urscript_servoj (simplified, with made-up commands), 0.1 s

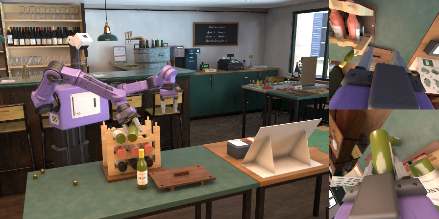R joints 135 5 47 94 79 58 -53, 599 -12 1060, 62 -4 -78, -67 -54 -51, 53. L joints 105 42 93 75 -33 -133 -121, 581 261 1123, 0 0 -100, 41 91 0, 61. Torso joints 760. Base. Camera 1741 -942 1507, -69 69 -22, 71 70 -2
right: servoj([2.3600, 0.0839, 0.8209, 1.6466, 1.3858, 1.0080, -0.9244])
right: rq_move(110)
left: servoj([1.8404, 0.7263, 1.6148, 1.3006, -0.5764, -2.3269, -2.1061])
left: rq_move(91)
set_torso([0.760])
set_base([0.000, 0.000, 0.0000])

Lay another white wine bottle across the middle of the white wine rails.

right: servoj([2.4630, -0.0858, 0.8753, 1.6676, 1.4953, 1.1995, -1.3049])
right: rq_move(137)
left: servoj([1.8394, 0.7297, 1.6158, 1.3064, -0.5790, -2.3241, -2.1058])
set_base([0.000, 0.000, -0.0002])
